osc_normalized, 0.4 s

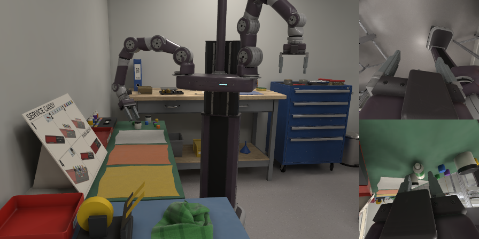R 170 -464 47, 22 58 -79, -94 35 0, 45. L 201 403 355, 0 1 -100, -1 -100 -1, 94. Base. Camera 1664 392 431, -91 -34 -22, -35 94 1

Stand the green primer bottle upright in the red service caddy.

[-0.001, 0.015, -0.058, 0.004, 0.000, -0.014, 0.04, 0.000, 0.000, 0.000, 0.000, 0.000, 0.000, -1.00, 0.000, 0.000, 0.000]
